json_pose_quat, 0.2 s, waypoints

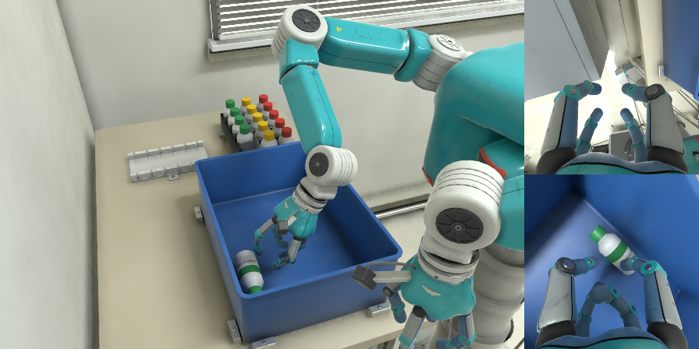R 520 -186 76, 48 -13 -87, -27 -96 -1, 1, tips 0 -32 123, 25 0 123, 0 -17 79, -25 0 123. L 482 123 200, -1 1 -100, 27 -96 -1, 43, tips 0 28 123, 28 0 123, 0 -28 123, -28 0 123. Base. Camera 818 296 693, -40 -69 -60, -86 50 -1
{"right": {"position": [0.520, -0.186, 0.076], "rotation": [0.032, 0.957, -0.133, 0.255], "gripper": 0.001, "thumb": [0.000, -0.032, 0.123], "index": [0.025, 0.000, 0.123], "middle": [0.000, -0.017, 0.079], "ring": [-0.025, 0.000, 0.123]}, "left": {"position": [0.482, 0.123, 0.200], "rotation": [0.005, -0.991, -0.137, 0.006], "gripper": 0.043, "thumb": [0.000, 0.028, 0.123], "index": [0.028, 0.000, 0.123], "middle": [0.000, -0.028, 0.123], "ring": [-0.028, 0.000, 0.123]}, "base": [0.000, 0.000, 0.000]}

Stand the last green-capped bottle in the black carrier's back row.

{"right": {"position": [0.530, -0.177, 0.071], "rotation": [0.031, 0.957, -0.136, 0.254], "thumb": [0.000, -0.032, 0.124], "index": [0.026, 0.000, 0.124]}, "left": {"position": [0.482, 0.123, 0.201], "rotation": [0.006, -0.991, -0.135, 0.006]}, "base": [0.000, 0.000, -0.001]}
